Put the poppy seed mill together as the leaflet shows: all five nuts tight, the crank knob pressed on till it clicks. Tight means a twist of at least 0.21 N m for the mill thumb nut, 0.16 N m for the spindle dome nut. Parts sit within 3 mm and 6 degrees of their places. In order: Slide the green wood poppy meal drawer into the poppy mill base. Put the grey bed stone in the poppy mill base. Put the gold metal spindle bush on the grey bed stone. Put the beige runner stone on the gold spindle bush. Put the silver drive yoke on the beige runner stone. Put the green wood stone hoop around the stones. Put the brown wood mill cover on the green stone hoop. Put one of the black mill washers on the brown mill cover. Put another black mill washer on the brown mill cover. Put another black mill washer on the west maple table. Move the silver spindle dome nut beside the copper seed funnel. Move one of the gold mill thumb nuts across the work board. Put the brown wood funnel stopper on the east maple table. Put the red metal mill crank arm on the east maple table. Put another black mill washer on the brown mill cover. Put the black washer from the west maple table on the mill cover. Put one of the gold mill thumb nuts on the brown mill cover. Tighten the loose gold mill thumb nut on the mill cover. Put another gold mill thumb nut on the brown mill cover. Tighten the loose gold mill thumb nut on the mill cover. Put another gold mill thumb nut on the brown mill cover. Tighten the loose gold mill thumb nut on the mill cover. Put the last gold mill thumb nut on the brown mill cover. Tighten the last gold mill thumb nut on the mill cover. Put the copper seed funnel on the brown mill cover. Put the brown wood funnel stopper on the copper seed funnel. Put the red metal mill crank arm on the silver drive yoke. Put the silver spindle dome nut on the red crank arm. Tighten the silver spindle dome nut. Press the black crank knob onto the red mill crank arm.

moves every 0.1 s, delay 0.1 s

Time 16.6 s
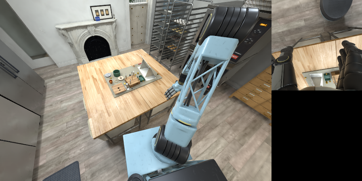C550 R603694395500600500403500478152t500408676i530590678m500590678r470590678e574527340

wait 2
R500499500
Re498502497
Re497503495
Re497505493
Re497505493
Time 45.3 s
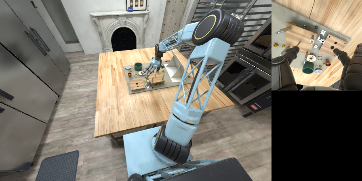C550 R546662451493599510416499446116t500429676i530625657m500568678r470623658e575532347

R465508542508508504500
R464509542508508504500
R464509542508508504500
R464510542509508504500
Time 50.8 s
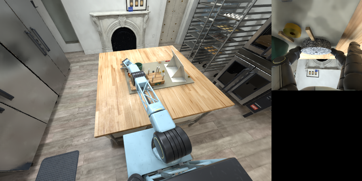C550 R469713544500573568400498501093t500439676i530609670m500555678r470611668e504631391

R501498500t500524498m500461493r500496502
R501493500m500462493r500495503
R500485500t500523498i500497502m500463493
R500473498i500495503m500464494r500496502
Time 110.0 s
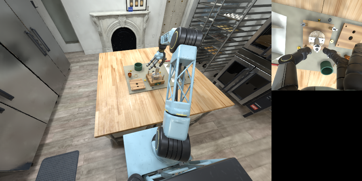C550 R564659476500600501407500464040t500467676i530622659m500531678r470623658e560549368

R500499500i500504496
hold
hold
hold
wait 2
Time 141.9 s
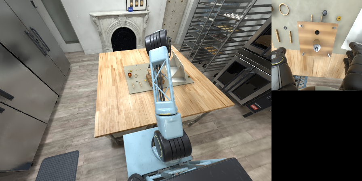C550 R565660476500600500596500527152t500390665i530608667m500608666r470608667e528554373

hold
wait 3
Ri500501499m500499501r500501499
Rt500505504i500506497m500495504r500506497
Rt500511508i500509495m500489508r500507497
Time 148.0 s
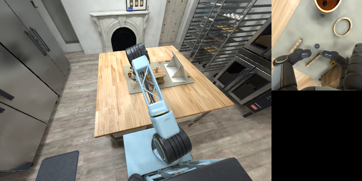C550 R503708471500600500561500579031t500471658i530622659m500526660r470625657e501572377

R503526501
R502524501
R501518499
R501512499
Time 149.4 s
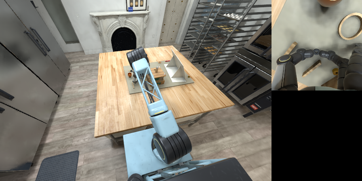C550 R504719471500600500561500580015t500479658i530622660m500517660r470625657e502579381

Ri500493506r500492506
Rt500502500i500493506m500497500r500492506
Ri500493505r500492506
Rt500503500i500493505r500492506
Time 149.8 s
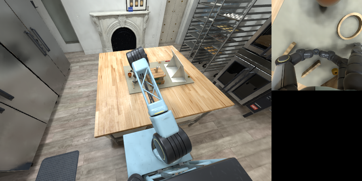C550 R504719472501600501561499579014t500478657i530619662m500516659r470619662e501579380

R499501498i500493505m500497499
R499498498t500504499i500492506r500492506
R499495498m500496498
R500493499i500492506r500492505
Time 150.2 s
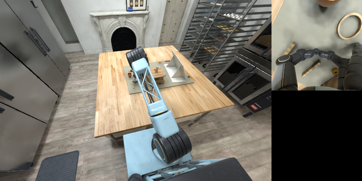C550 R504719471501600501561498579013t500479657i530616664m500516659r470616664e501578380

R500486500r500492505
R501476500i500498501r500492505
R501464500i500501499r500492505
R500455500
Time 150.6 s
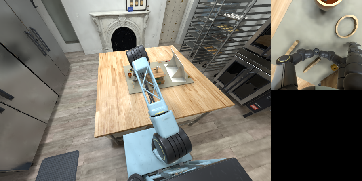C550 R504713471500600500561500579013t500480657i530608670m500516659r470606671e502575378

R500449500i500498501
R500447500e500474484
R500447500i500496502e500476484
R500447500i500496502e502477485
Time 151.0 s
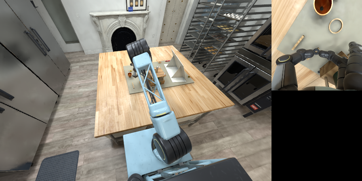C550 R504692471500600500561500579013t500480657i530608670m500516659r470601674e503563372

R507450503e507480489
R520456509500499500500i500496502e513487495
R533470515500498500500
R542486519499497500500
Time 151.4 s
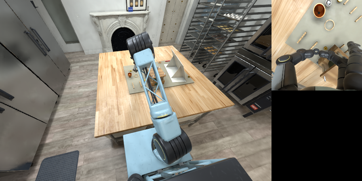C550 R508671473500600501560499580013t500480657i530603672m500516659r470600674e506554368

R547496521499497500500
R549500522500497500500
R548501522500497500500
R545502520500497500500
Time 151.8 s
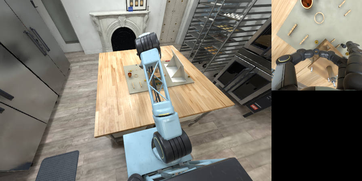C550 R527667481500600500557500582013t500480657i530601673m500516659r470600674e517558373

R536506517500497500500
R524510510
R511510505
R503505502501500500500
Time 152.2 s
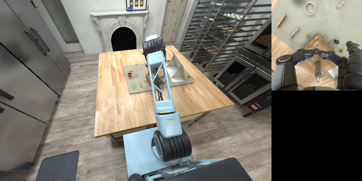C550 R542669488500600499554501584013t500480657i530601673m500516659r470600674e526565380

hold
hold
hold
hold
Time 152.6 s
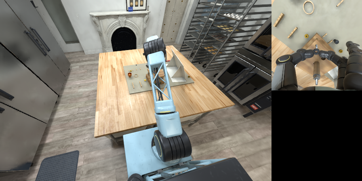C550 R543671488500600500554500584013t500480657i530601673m500516659r470600674e527566380

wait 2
R500506500
R500513501
R500514501
R500510500
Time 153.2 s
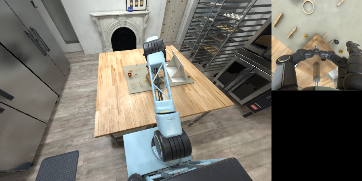C550 R543673489500600500554500584013t500480657i530601673m500516659r470600674e527567381

R500507499
R500506500
R501504501
R501502500
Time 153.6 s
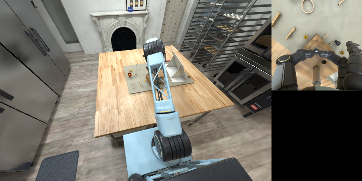C550 R543677489500600500554500584013t500480658i530601673m500516659r470600674e527569382

hold
hold
hold
hold
hold
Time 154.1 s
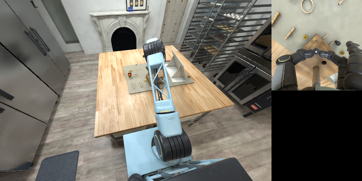C550 R543678489500600500554500584013t500480658i530601673m500516659r470600674e527569382

R500504500
R500508500
R500510500
R500508500
hold
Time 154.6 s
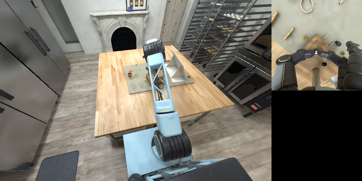C550 R543680489500600500554500584013t500480658i530601673m500516659r470600674e527570382

R500502500
hold
hold
hold
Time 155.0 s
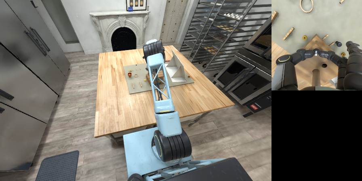C550 R543681489500600500554500584013t500480658i530601673m500516659r470600674e527571383

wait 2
Rt500502499m500498499
Rt500499500m500499500
Rm500501500
hold
Rt500498500i500504498m500503500r500504498
Rt500495500i500513492m500507500r500514491
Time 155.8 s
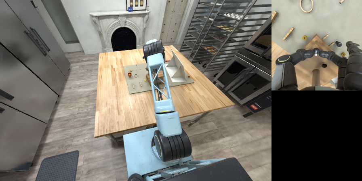C550 R543681489500600500554500584015t500479658i530601673m500517659r470601674e527571383

Rt500493500i500516489m500509500r500516490
Ri500516489r500515489
Ri500511491r500511491
Ri500507495m500502501r500505496
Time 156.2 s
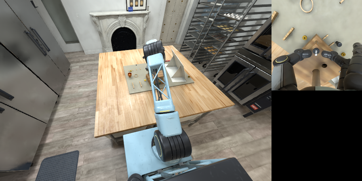C550 R543681489500600500554500584029t500473657i530620661m500525659r470618663e527571383

hold
Ri500504496r500505496
Ri500502498r500505496
hold
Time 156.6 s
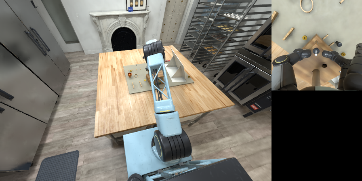C550 R543681489500600500554500584032t500472657i530624658m500526660r470622660e527571383

hold
R500489499r500502498
R500477498500498500500
R502466492500490499500r500503497
R504464484499481497500
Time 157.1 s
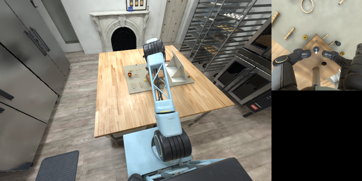C550 R543677488500600500553500585032t500471657i530624657m500526660r470622659e527568381

R505475477499471496500
R505490472499464495500e496470480
R506500470499462494500
R506502469500462493500
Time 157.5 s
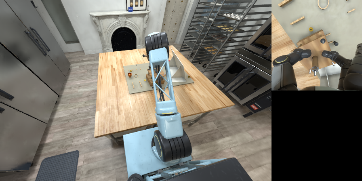C550 R545667480505600501516499599032t500471657i530624657m500526660r470622659e527555374

R507502469501462494500
R508501469502462494500
R508501469502462495500
R506502468503462495500
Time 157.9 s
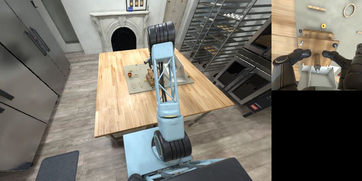C550 R548668467512599508460498592032t500471657i530624657m500526660r470622659e528542363

R508502468504462496500
R508501469504462497500
R508501471504465498500
R507503474504468498500
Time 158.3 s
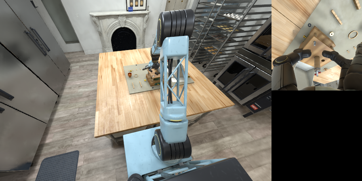C550 R551669454510598520416498555032t500471657i530624657m500526660r470622659e537530351

R507513476504471499500
R507529479504474500500
R506544485503481501500
R502553493
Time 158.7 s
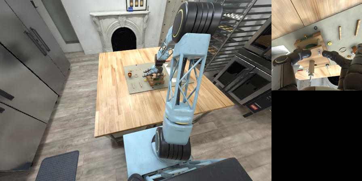C550 R554675444502596529401498513032t500471657i530624657m500526660r470622659e551525345

R499556498500498500500
R499554500
R501546500
R501534500
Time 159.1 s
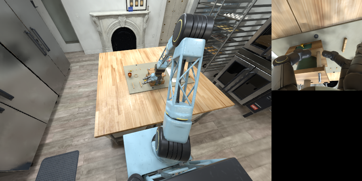C550 R554698441499596529400498505032t500471657i530624657m500526660r470622659e556536357

R500520500
hold
R500501499
hold
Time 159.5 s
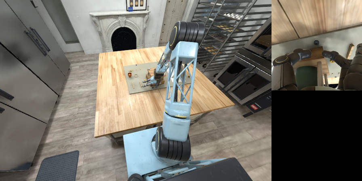C550 R554707442499596529400498505032t500471657i530624657m500526660r470622659e555542363

hold
hold
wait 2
R500510500500500502500
R499520499499500503500
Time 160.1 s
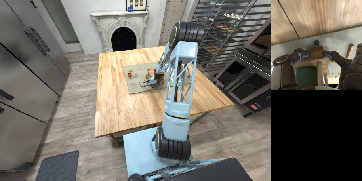C550 R554707441499596529400498505032t500471657i530624657m500526660r470622659e555542363

R500526499
R499524500500500502500
R499519499
R501513499
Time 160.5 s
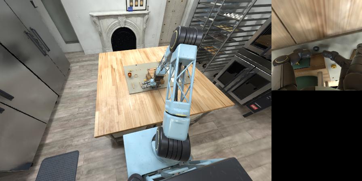C550 R553717441496596529400494505032t500471657i530624657m500526660r470622659e560549368

hold
Rt500499503
Rt500499503
hold
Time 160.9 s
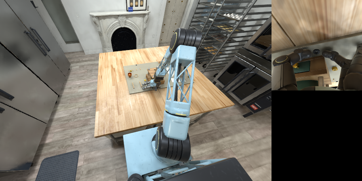C550 R554719442496596529400494505030t500473656i530624657m500526660r470622659e560550370

Rm500498500r500502498
Rt500503502m500495500
Rt500506502m500491500
Rt500509502m500489500r500503497
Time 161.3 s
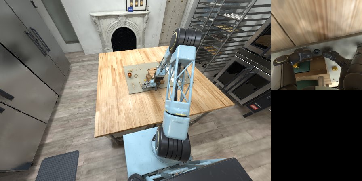C550 R554719442496596529400495505028t500473656i530624657m500525660r470621660e560550370

Rt500509502m500495500
R496506500t500508501m500495500
Rt500498500i500499501m500498499r500503497
Rt500499499i500493506m500494497r500500499
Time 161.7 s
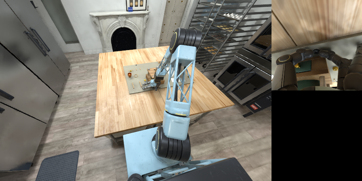C550 R554719442497596529400495505015t500479657i530624657m500517661r470621661e560550370

Rm500495497r500496503
Rt500502501i500492506m500496499r500495504
Ri500492506r500497502
Rr500499501
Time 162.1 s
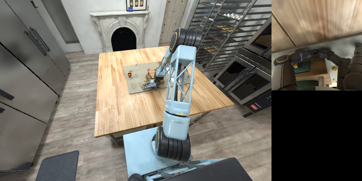C550 R554719442496596529400494505015t500476656i530621660m500514659r470613666e560550370

Ri500492506m500497499
R498505499r500501499
R498502500
R498499500t500504500i500492506
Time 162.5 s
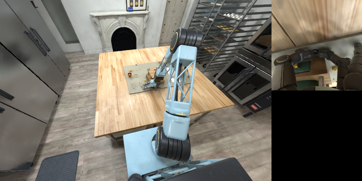C550 R554719442496596529400494505014t500476656i530619662m500514660r470611668e561550369

R498495500m500496499
R500491500t500505499i500492506
R501481500t500504499i500492505
R500471500t500503499i500494504m500497498r500506496
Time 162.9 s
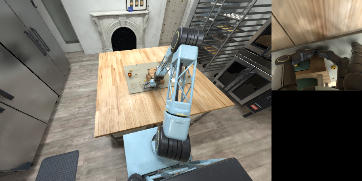C550 R553717441495596529400494505014t500477658i530612667m500514661r470607671e561549368

R500459499i500497502m500496498r500508494
R500451500i500501500r500508494e495469471
R500447502i500502499e493469469
R498446503499501500500t500503499i500502498r500506496e494472470
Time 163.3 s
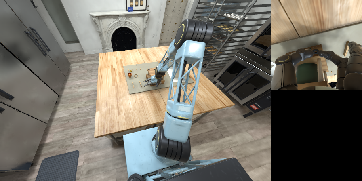C550 R554701441496596529400494505013t500478658i530608670m500514661r470610669e560538358

R498447507499504500500i500502498m500496498
R498449511500506500500i500499500m500495498r500503497
R496456520500511500500t500504499i500497502r500499500
R495466527499516500500t500504498i500495503m500494497r500496503
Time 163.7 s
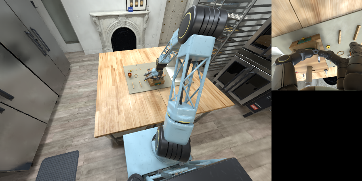C550 R553678444497596529401494510013t500478658i530609668m500514661r470615665e556527346

R494484525499514500500i500494503r500492505
R496499518500510499500i500495503r500492505
R499504509500506499500i500496502r500495503
R500502503500502500500r500495503
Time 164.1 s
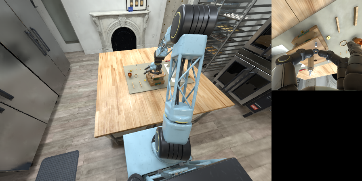C550 R551670453503596529405494529013t500478658i530603672m500514661r470607670e548527347

R500500500t500503498m500495497r500495502
Rt500502499i500503499m500496498r500499501
Ri500506497r500503498
Ri500506496r500506497
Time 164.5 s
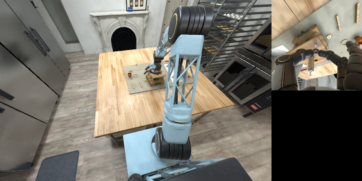C550 R551670454503596529405494531013t500478658i530602673m500514661r470603673e547528348

Ri500505497r500505497
hold
hold
R500507498i500501499r500501499
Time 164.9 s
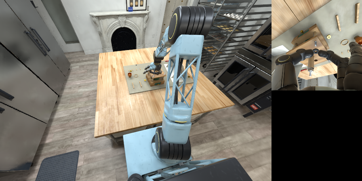C550 R551670454503596529405494531013t500478658i530609669m500514661r470609669e547528348

R500513497
R500514498
R500511500
R500508500
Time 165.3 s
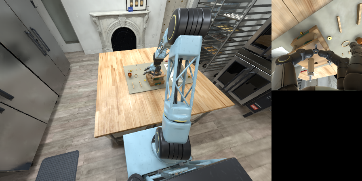C550 R551675453503596529405494531013t500478658i530609668m500514661r470609668e547529350

R500507500
hold
hold
hold
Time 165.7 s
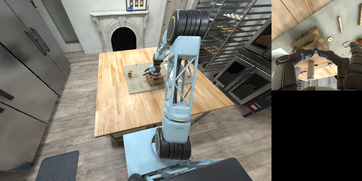C550 R551677453503596529405494531013t500478658i530610668m500514661r470610668e547531352

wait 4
R500505500
R500509500
R500510500
R500508500
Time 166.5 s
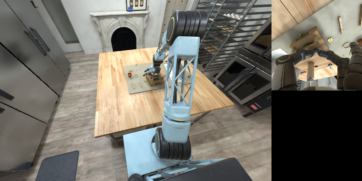C550 R551680453503596529405494531013t500478658i530610668m500514661r470610668e547531353

hold
hold
R500500500
hold
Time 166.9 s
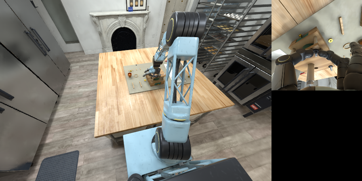C550 R551681453503596529405494531013t500478658i530610668m500514661r470610668e547532354

hold
hold
hold
Rm500498499
Rt500499500m500499500
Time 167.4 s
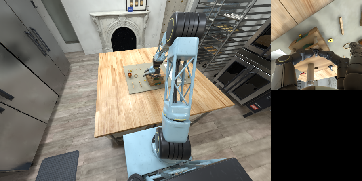C550 R551681453503596529405494531013t500478658i530610668m500514661r470610668e547532354

Rm500501500
hold
Rt500498500i500501499m500503500r500501499
Rt500496500i500507495m500507500r500507495
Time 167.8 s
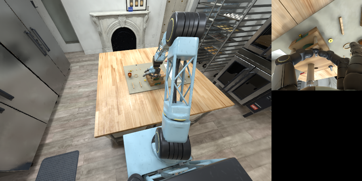C550 R551681453503596529405494531014t500478658i530610668m500515661r470610668e547532354

Rt500493500i500510493m500509499r500511492
Rt500495500i500511492r500511492
Rt500498500r500508494
Rt500501500i500505496m500502500r500505496
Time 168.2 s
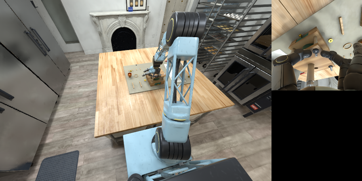C550 R551681453503596529405494531027t500472658i530619661m500523660r470619661e547532354

Ri500503497
Rr500501499
Ri500502499
hold
hold
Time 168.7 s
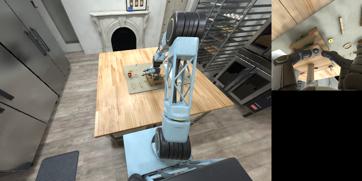C550 R551681453503596529405494531028t500473658i530624657m500524660r470624657e547532354

R500490500t500497500m500503500
R500478500t500493500m500507500
R500463500t500490500m500510500
R499454501t500489506m500511506
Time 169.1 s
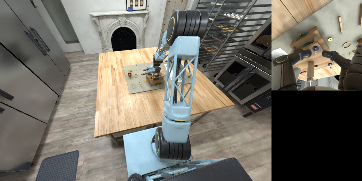C550 R551677454503596529405494531033t500471658i530625657m500527660r470624657e547530351

R496450507502500501500t500488511m500511511
R491452515504500502500t500488515m500507512
R484465528506500504500t500488513m500511512
R479481538508499506500t500489508m500511508
